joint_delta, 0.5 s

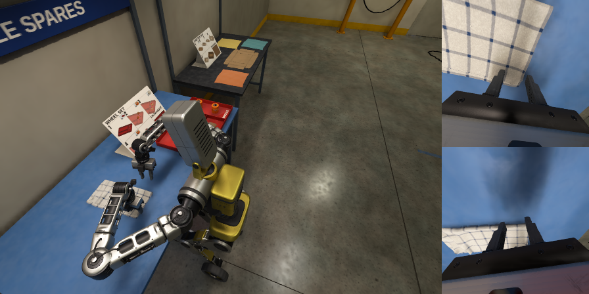R joints 108 17 -100 98 -69 71 153, 391 35 68, -4 22 -98, -97 -26 -2, 40. L joints 96 58 -93 126 -87 89 -15, 352 204 23, 2 0 -100, -99 -11 -2, 45. Torso joints 312. Base. Camera -219 475 1005, 25 -63 -74, -93 -37 0

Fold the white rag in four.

L496507501504487497444500 B500500500
